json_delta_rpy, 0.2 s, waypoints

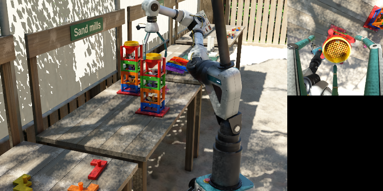R 256 -466 369, 0 0 -100, -83 -56 0, 153, tips 0 -83 199, 72 42 200, -72 41 200. Base. Camera 1251 1479 903, -41 -85 -34, -90 44 0

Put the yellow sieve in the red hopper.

{"arm": {"position": {"x": 12.1, "y": 0.1, "z": -0.2}, "rotation": {"roll": -0.1, "pitch": -0.4, "yaw": -11.5}, "thumb": {"thumb_x": 0.0, "thumb_y": -0.2, "thumb_z": -0.1}, "index": {"index_x": 0.3, "index_y": 0.3, "index_z": -0.1}, "middle": {"middle_x": -0.4, "middle_y": 0.1, "middle_z": -0.1}}, "base": {"forward": -0.1, "left": -0.1, "turn_left": 0.0}}
